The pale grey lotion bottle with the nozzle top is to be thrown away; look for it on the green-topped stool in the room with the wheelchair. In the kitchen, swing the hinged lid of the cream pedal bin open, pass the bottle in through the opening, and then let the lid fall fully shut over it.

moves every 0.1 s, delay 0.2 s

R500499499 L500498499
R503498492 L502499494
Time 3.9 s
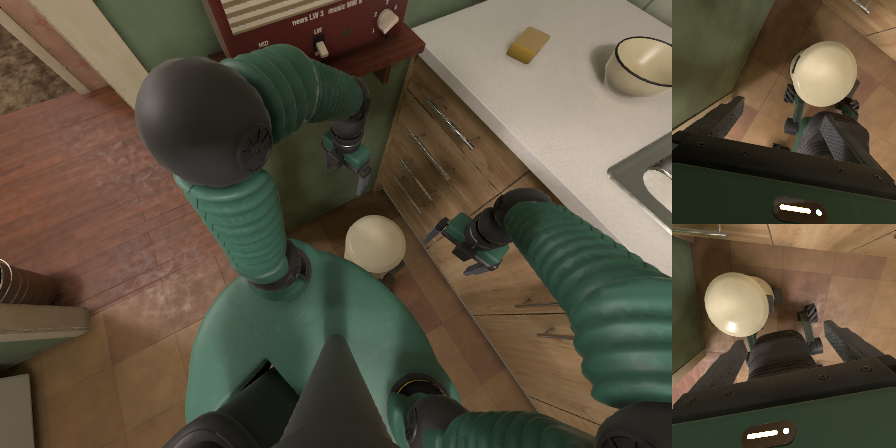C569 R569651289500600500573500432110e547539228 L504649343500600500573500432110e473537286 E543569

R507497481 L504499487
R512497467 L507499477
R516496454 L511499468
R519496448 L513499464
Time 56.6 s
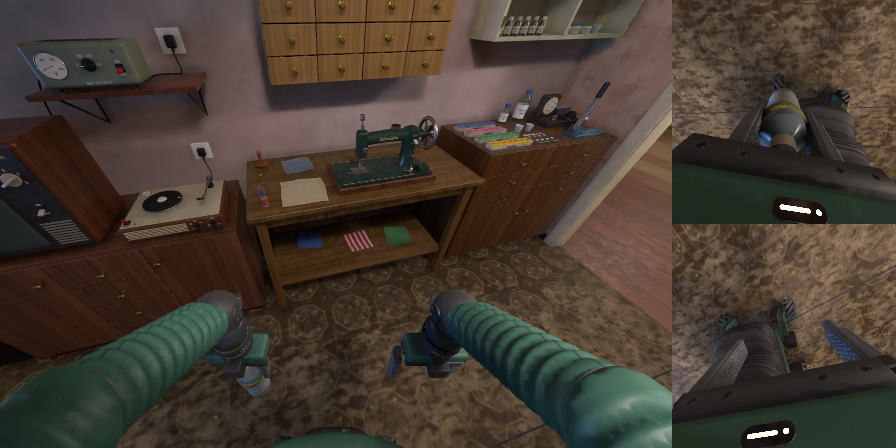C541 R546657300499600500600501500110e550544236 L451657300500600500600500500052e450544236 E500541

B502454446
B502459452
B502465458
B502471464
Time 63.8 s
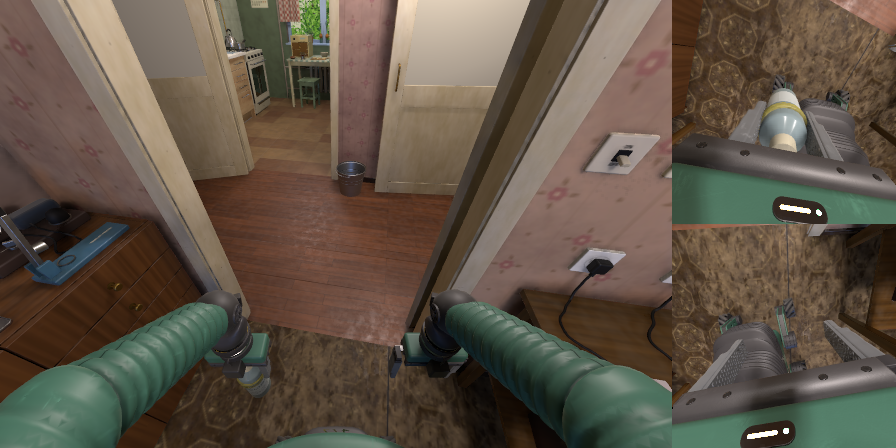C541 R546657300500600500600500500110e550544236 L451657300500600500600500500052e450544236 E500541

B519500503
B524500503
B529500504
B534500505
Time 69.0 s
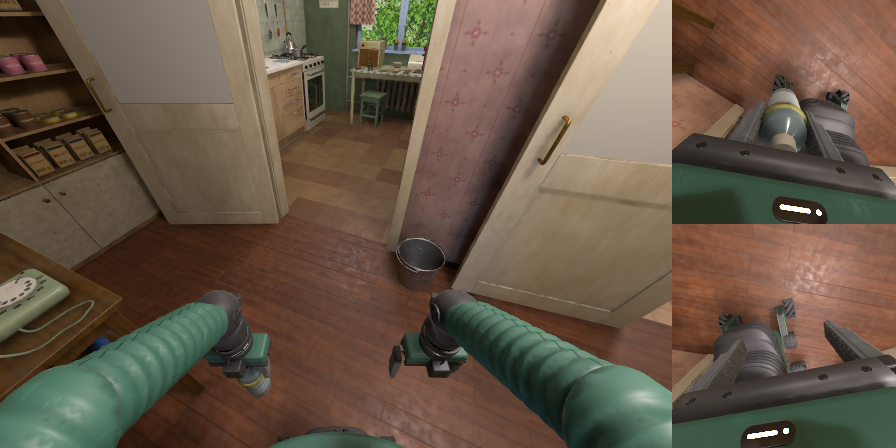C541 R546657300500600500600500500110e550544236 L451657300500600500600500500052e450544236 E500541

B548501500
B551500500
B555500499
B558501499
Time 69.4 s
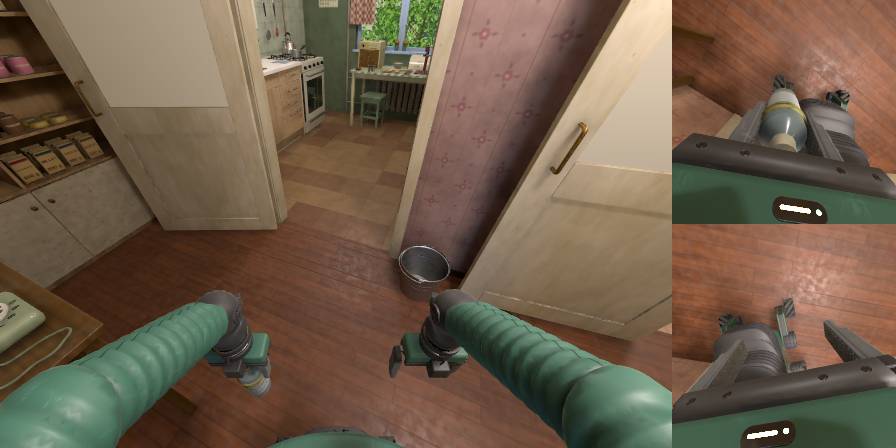C541 R546657300500600500600500500110e550544236 L451657300500600500600500500052e450544236 E500541

B561501500
B563501500
B566501499
B568501499
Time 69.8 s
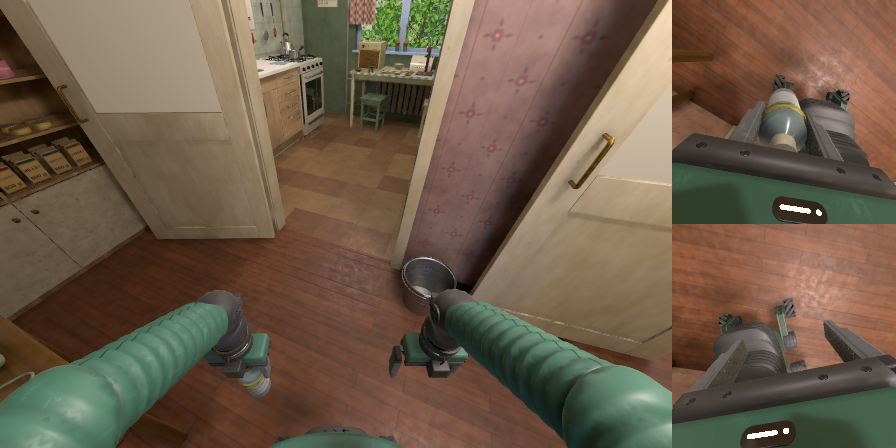C541 R546657300500600500600500500110e550544236 L451657300500600500600500500052e450544236 E500541

B569501500
B571501500
B572501499
B573501499
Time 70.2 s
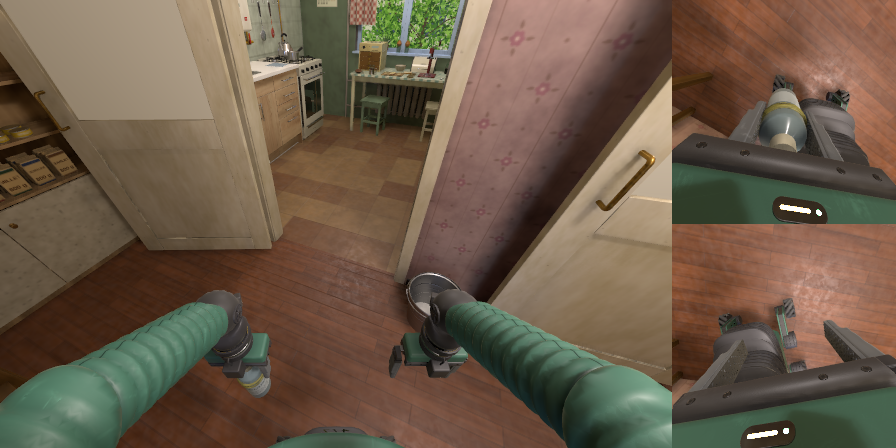C541 R546657300500600500600500500110e550544236 L451657300500600500600500500052e450544236 E500541

B574501499
B575501499
B575501500
B574501500
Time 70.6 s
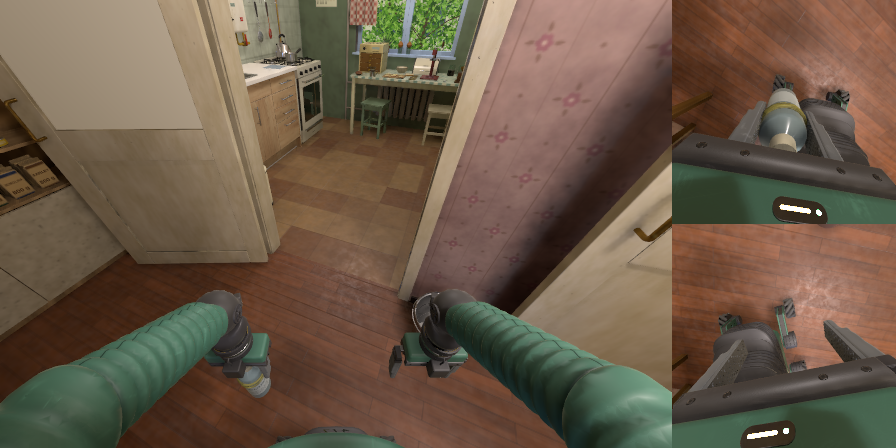C541 R546657300500600500600500500110e550544236 L451657300500600500600500500052e450544236 E500541

B574501499
B573501499
B572501500
B571501500
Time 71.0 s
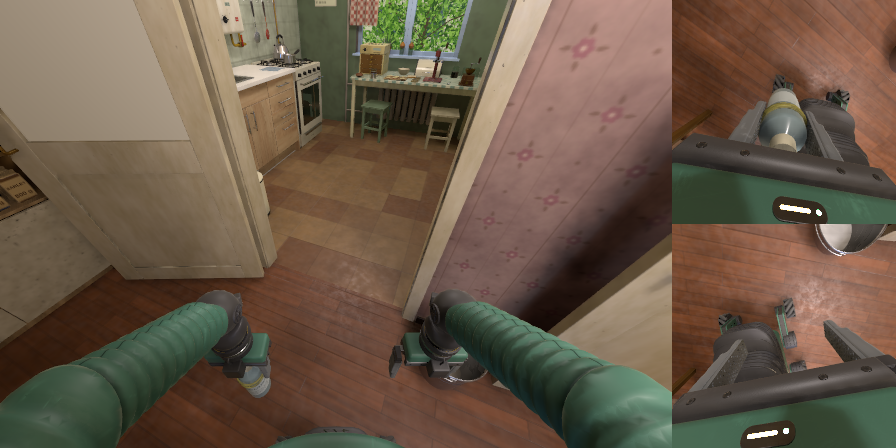C541 R546657300500600500600500500110e550544236 L451657300500600500600500500052e450544236 E500541

B570501499
B568501499
B566501499
B564501500
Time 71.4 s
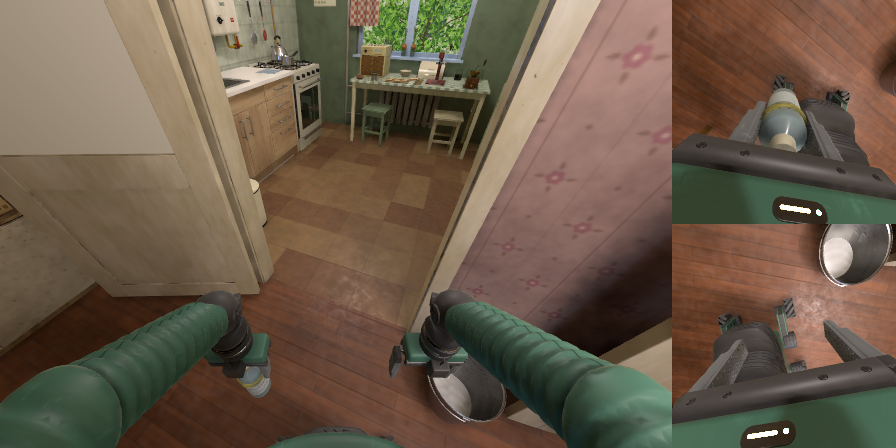C541 R546657300500600500600500500110e550544236 L451657300500600500600500500052e450544236 E500541

B561501500
B558501500
B555501499
B552501499
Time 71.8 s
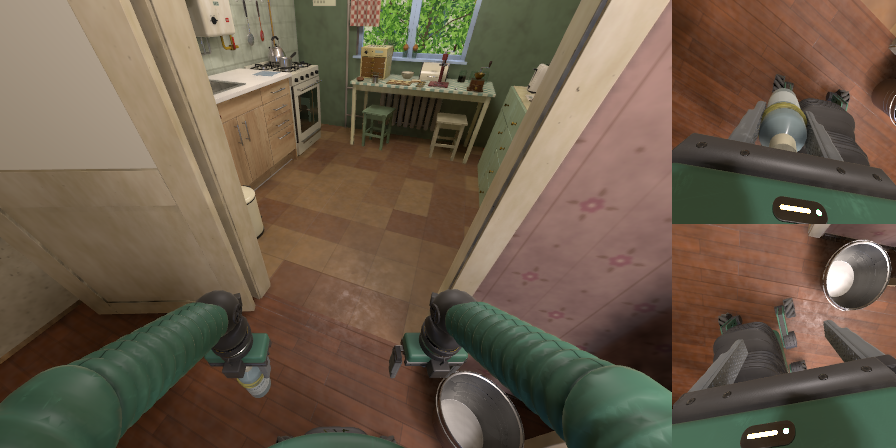C541 R546657300500600500600500500110e550544236 L451657300500600500600500500052e450544236 E500541

B549501500
B546501500
B542500499
B537500499
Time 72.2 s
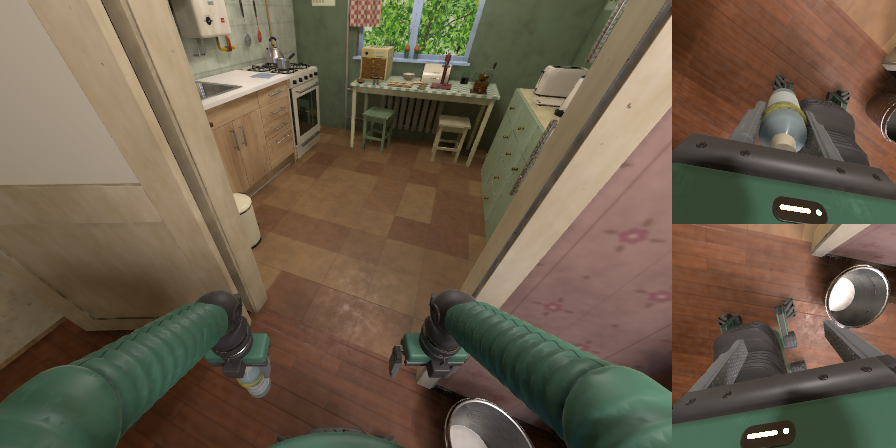C541 R546657300500600500600500500110e550544236 L451657300500600500600500500052e450544236 E500541

B533501500
B530501500
B526500500
B521500500
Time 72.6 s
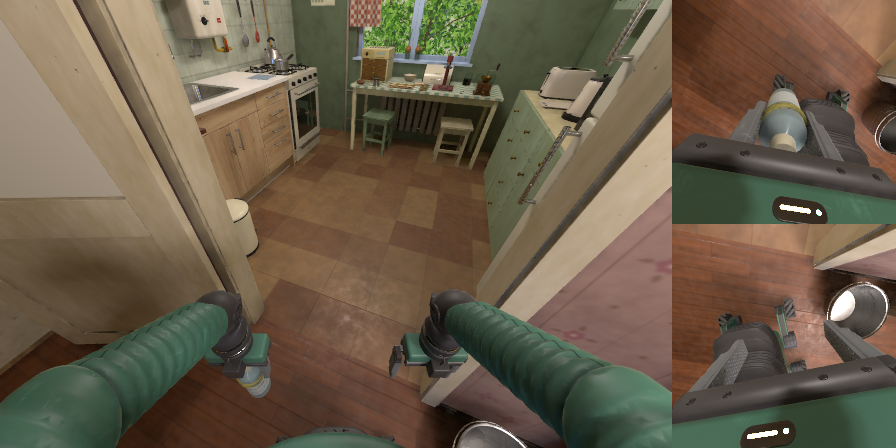C541 R546657300500600500600500500110e550544236 L451657300500600500600500500052e450544236 E500541

B516500500
B511500500
B507500500
hold
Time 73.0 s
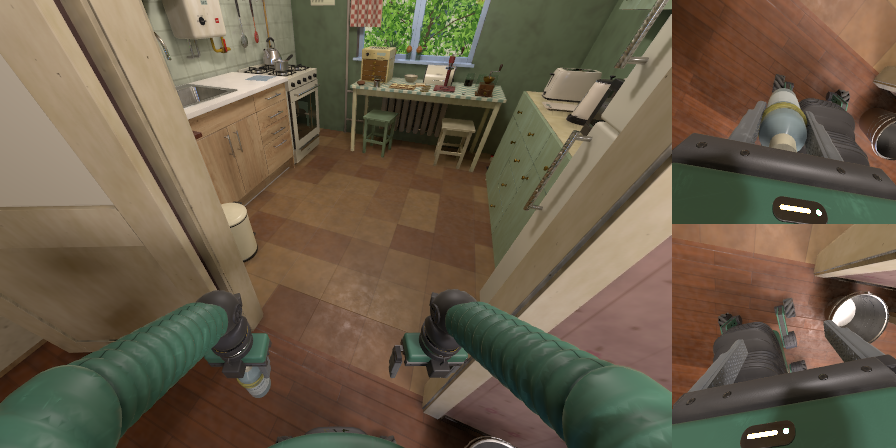C541 R546657300500600500600500500110e550544236 L451657300500600500600500500052e450544236 E500541

B505500499
B512500499
B522500498
B530500497
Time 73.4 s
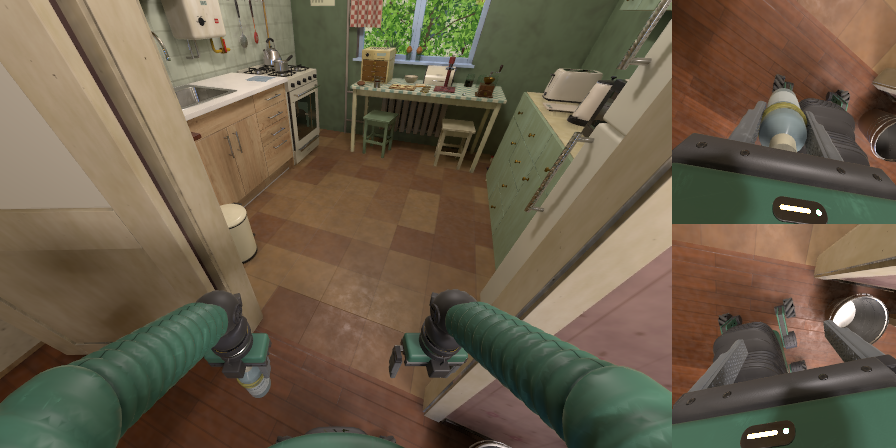C541 R546657300500600500600500500110e550544237 L451657300500600500600500500052e450544236 E500541

B538500496
B545500496
B552500495
B558500494
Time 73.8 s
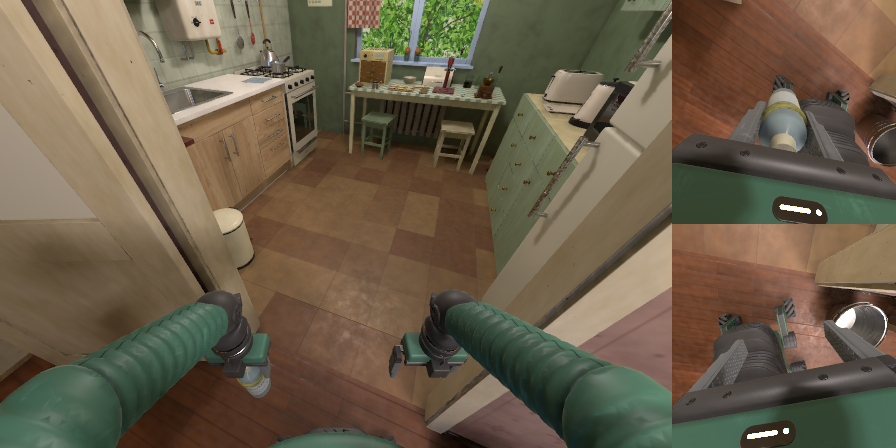C541 R546657300500600500600500500110e550544237 L451657300500600500600500500052e450544237 E500541

B562499494
B565499494
B568500493
B569500493
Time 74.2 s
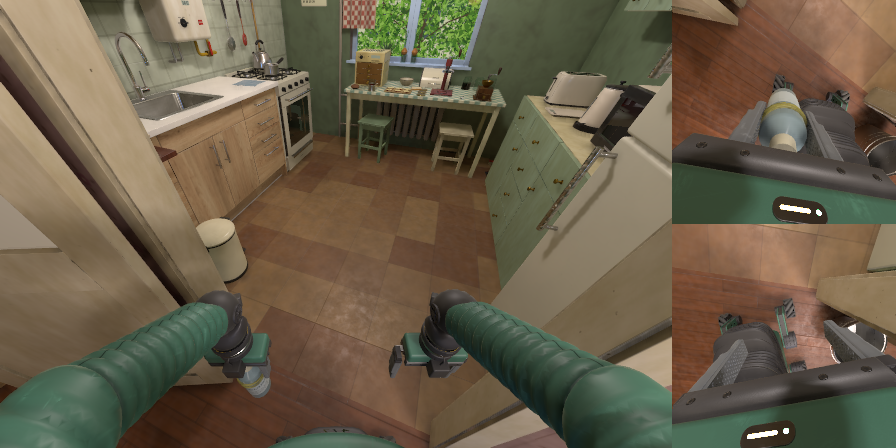C541 R546657300500600500600500500110e550544236 L451657300500600500600500500052e450544236 E500541

B569499493
B568499493
B565500494
B562500494
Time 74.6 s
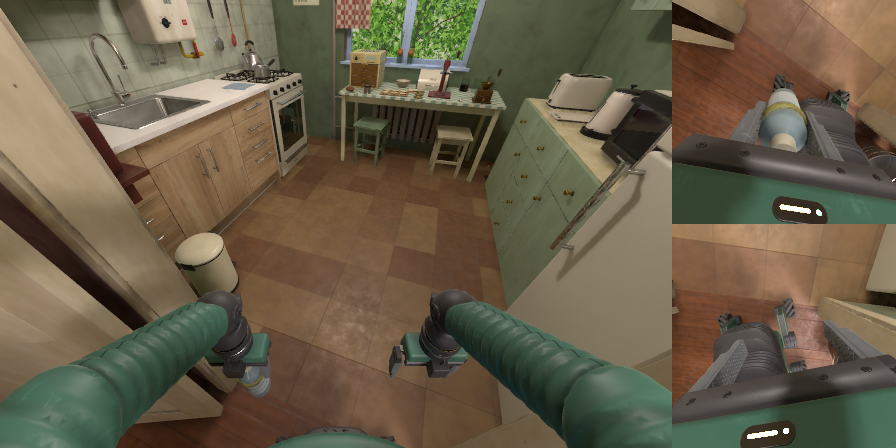C541 R546657300500600500600500500110e550544236 L451657300500600500600500500052e450544236 E500541

B557499494
B551499495
B545500496
B538500496
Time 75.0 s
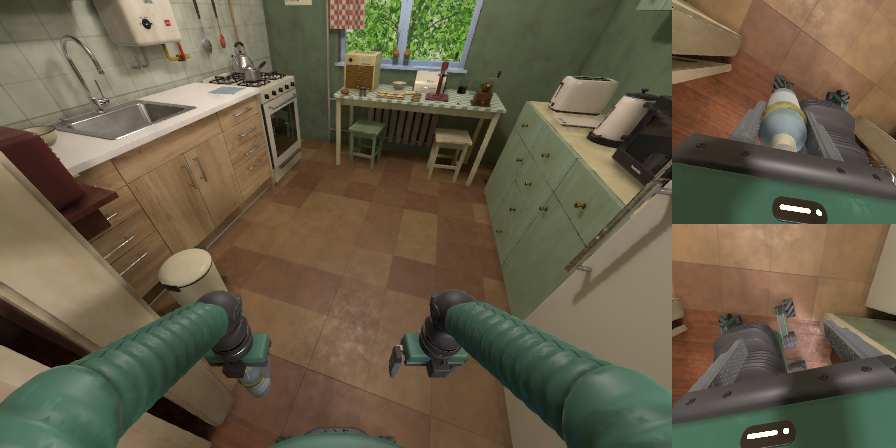C541 R546657300500600500600500500110e550544236 L451657300500600500600500500052e450544236 E500541

B530500497
B521500498
B513500499
hold
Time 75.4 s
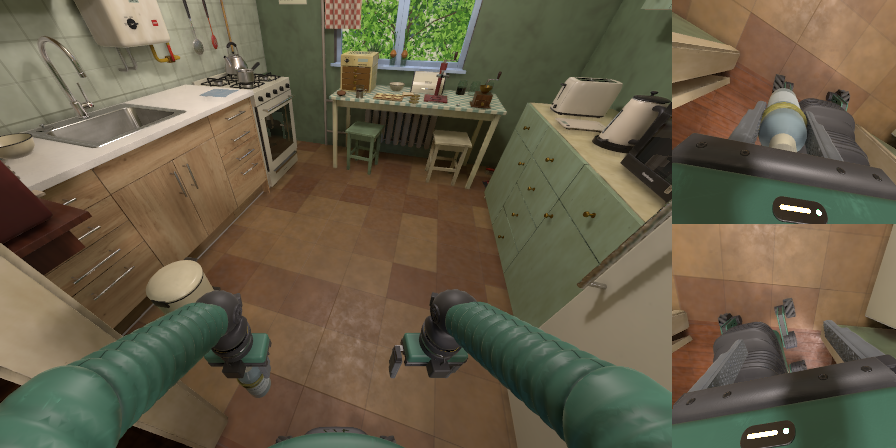C541 R546657300500600500600500500110e550544235 L451657300500600500600500500052e450544235 E500541

B505500500
B510499500
B518498500
B525498501
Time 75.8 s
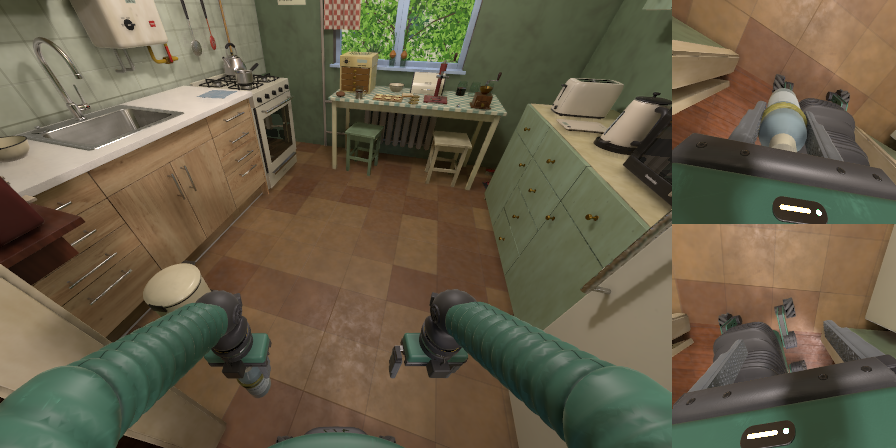C541 R546657300500600500600500500110e550544236 L451657300500600500600500500052e450544236 E500541

B532498501
B538497501
B544496501
B550496502
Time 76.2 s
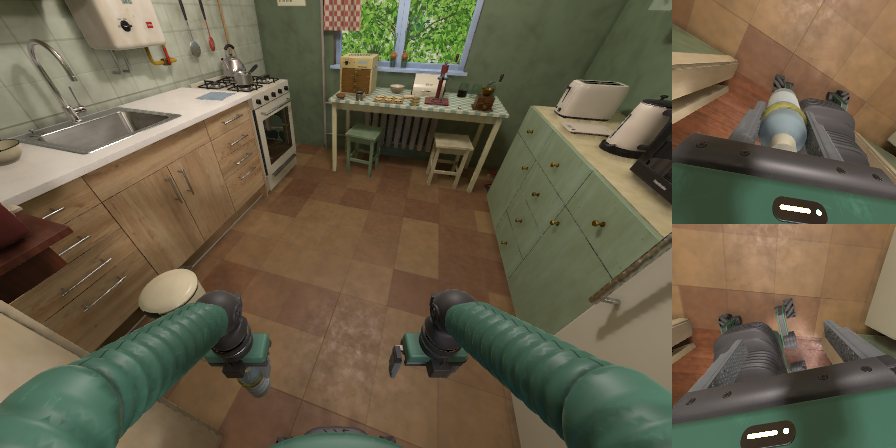C541 R546657300500600500600500500110e550544237 L451657300500600500600500500052e450544236 E500541

B554496502
B558495502
B562494502
B566494502
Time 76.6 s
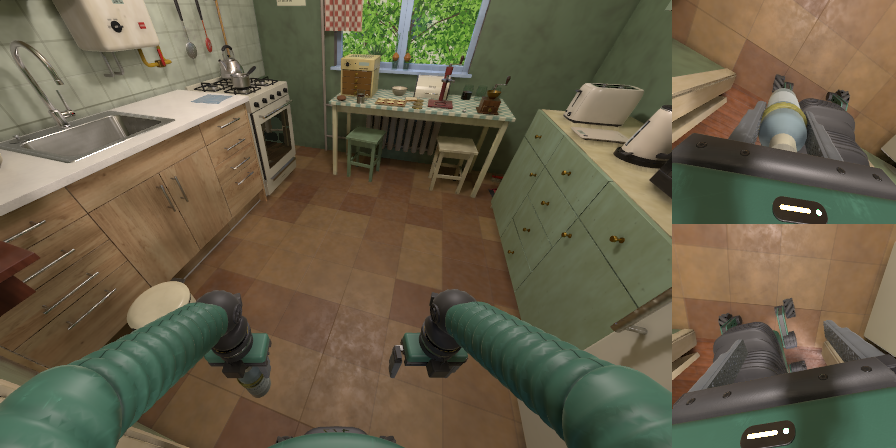C541 R546657300500600500600500500110e550544236 L451657300500600500600500500052e450544236 E500541

B568495502
B570495502
B571494502
B572494502
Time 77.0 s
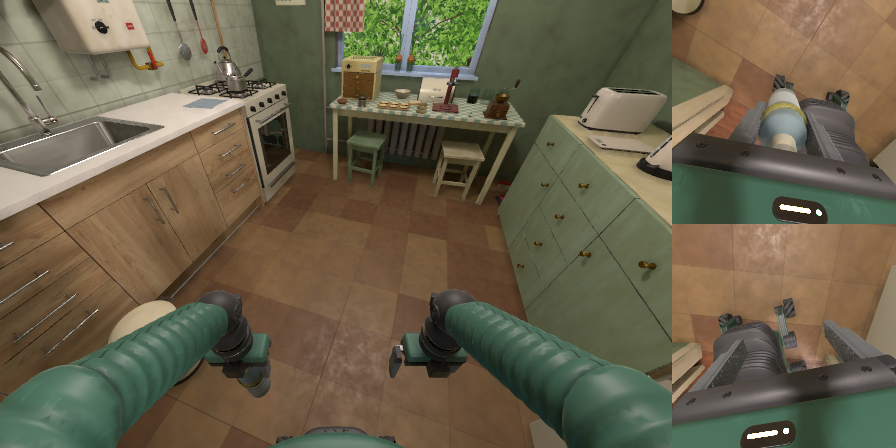C541 R546657300500600500600500500110e550544236 L451657300500600500600500500052e450544236 E500541

B571494502
B570494502
B569494502
B567495502
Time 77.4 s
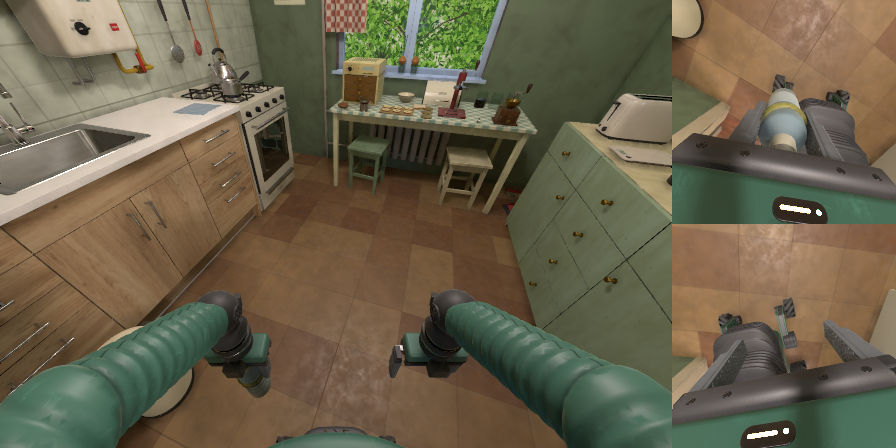C541 R546657300500600500600500500110e550544236 L451657300500600500600500500052e450544236 E500541

B563495502
B559495501
B555495501
B551496502
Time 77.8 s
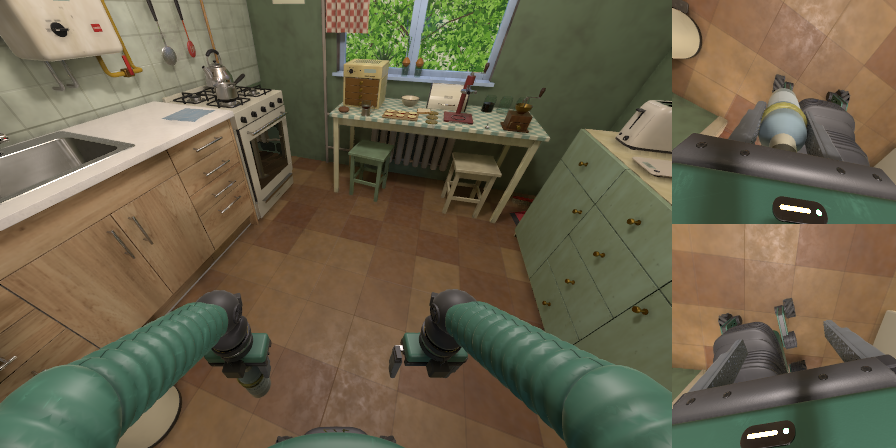C541 R546657300500600500600500500110e550544235 L451657300500600500600500500052e450544235 E500541

B545496502
B539497501
B533497501
B527498501
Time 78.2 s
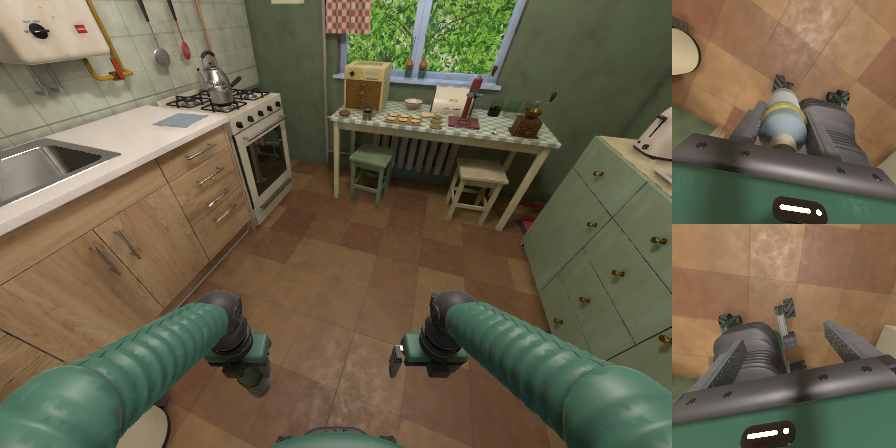C541 R546657300500600500600500500110e550544235 L451657300500600500600500500052e450544235 E500541

B521498500
B514499500
hold
hold
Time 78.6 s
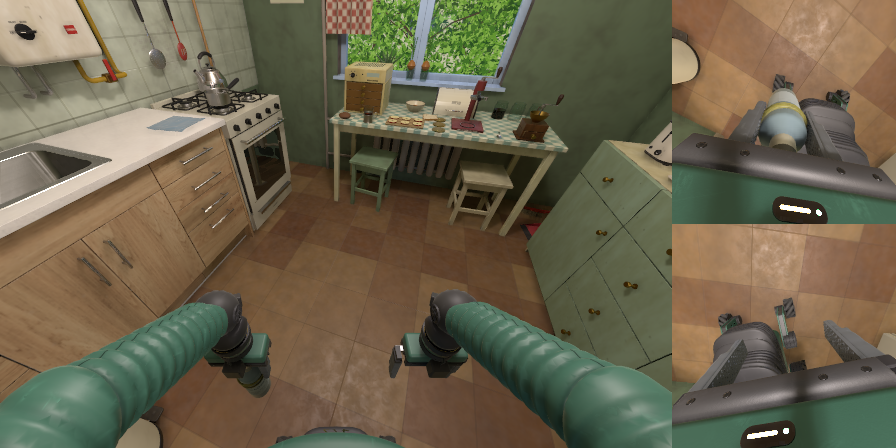C541 R546657300500600500600500500110e550544235 L451657300500600500600500500052e450544235 E500541

hold
hold
hold
hold
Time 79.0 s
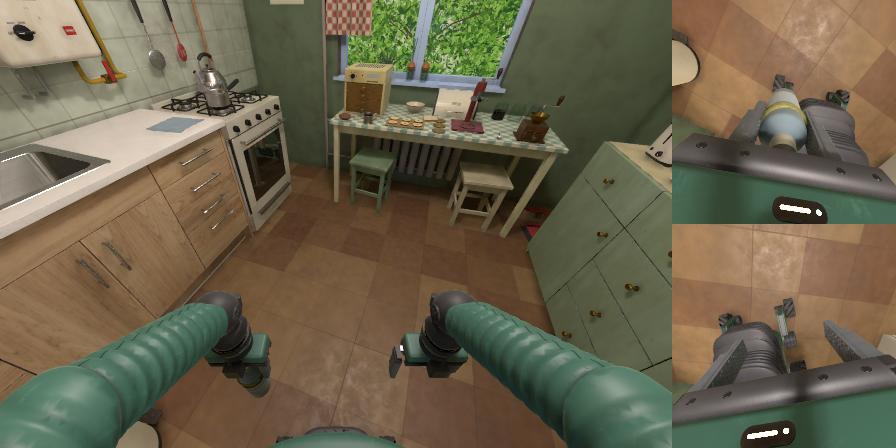C541 R546657300500600500600500500110e550544236 L451657300500600500600500500052e450544236 E500541

R500502499e500503500 L500501499e500503499
R500506499e500508500 L500506499e500508499
R500512499e500513499 L500511499e500513499
R500516499e500518499 L500515499e500518499
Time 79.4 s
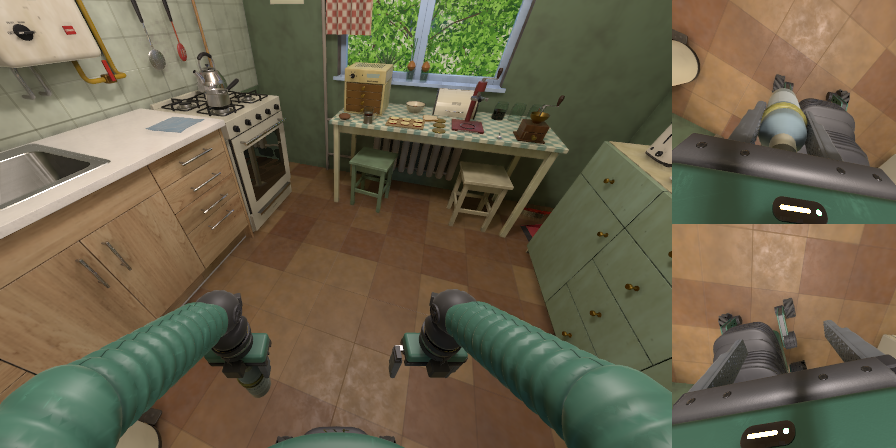C541 R546657300500600500600500500110e550544236 L451657300500600500600500500052e450544236 E500541

R500520499e500521500 L500519499e500521500
R500524499e500522503 L500524499e500522502
R500525499e499521504 L500525499e500522503
R500523499e499521502 L500522499e500521501
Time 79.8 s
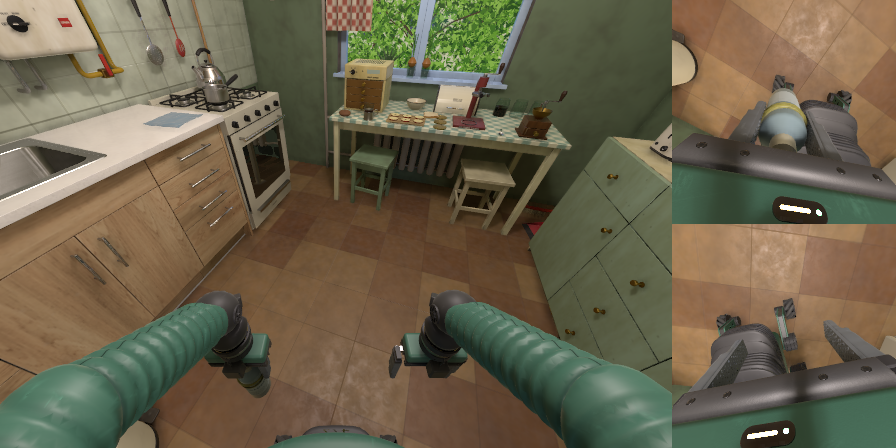C541 R546657300500600500600500500110e550544236 L451658300500600500600500500052e450544236 E500541

R500520499e500521500 L500518499e500521499
R500519499e500521500 L500518499e500521499
R500520500e500521500 L500519500e500521500
R500519500e500521500 L500519500e500521499
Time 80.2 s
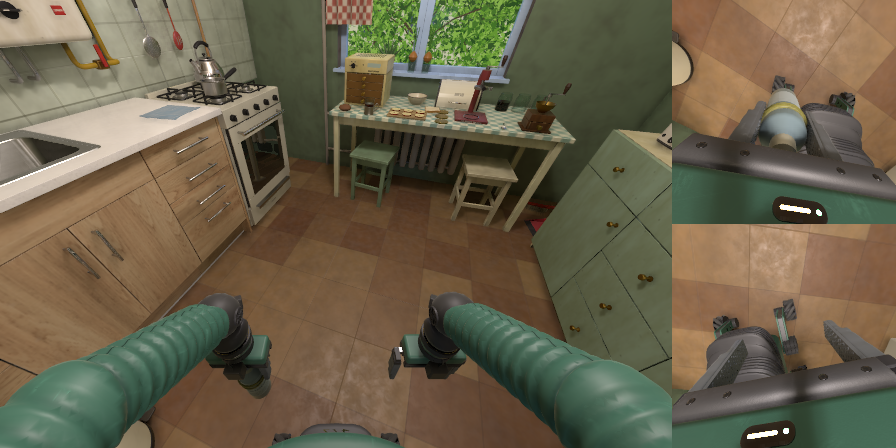C541 R546659300500600500600500500110e550544237 L451659300500600500600500500052e450544237 E500541

R500520499e500521500 L500519499e500521499
R500519499e500521499 L500518499e500521499
R500520499e500521500 L500519499e500521500
R500519500e500521500 L500519500e500521499
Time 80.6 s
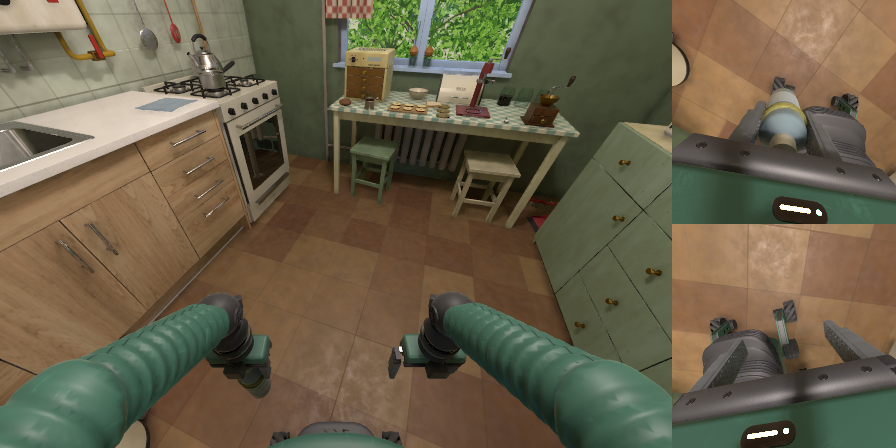C541 R546659300500600500600500500110e550544237 L451659300500600500600500500052e450544237 E500541

R501520499e500521500 L500520499e500521499
R500519499e501521499 L501518499e500521498
R500519499e500521499 L501518499e500521499
R500520500e500521500 L500519500e500521499
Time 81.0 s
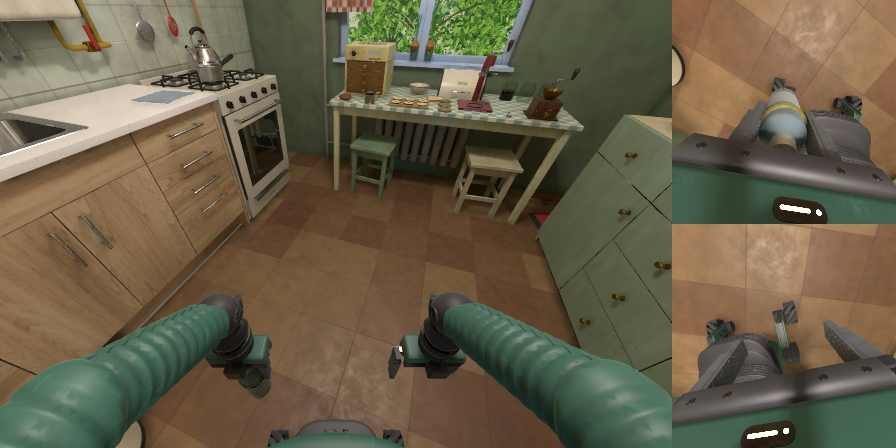C541 R546659300500600500600500500110e550544237 L451659300500600500600500500052e450544237 E500541

R500520500e500522500 L500519499e500522499
R500520499e500522499 L500519499e500522499
R500520499e500522499 L500519499e500522499
R500520499e500522500 L500520500e500522500
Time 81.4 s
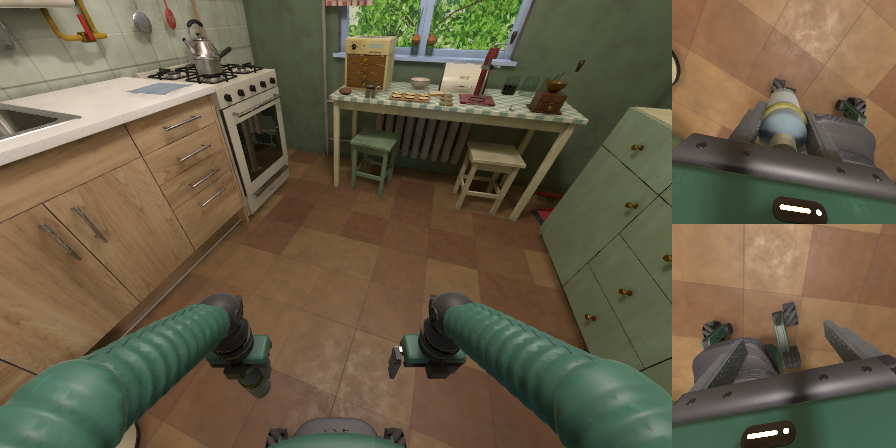C541 R546659300500600500600500500110e550544237 L451659300500600500600500500052e450544237 E500541

R500520500e500522500 L500520500e500522500
R500519500e500522499 L500519499e500522499
R500517499e501522497 L500516499e500522496
R500513499e501520496 L500511499e500520495
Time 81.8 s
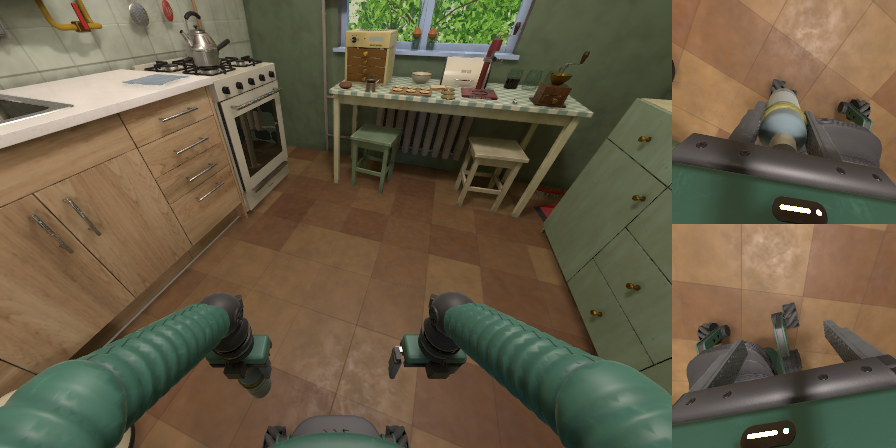C541 R546659300500600500600500500110e550544237 L451659300500600500600500500052e450544237 E500541

R500508499e501513497 L500506500e500513497
L500502500
hold
hold
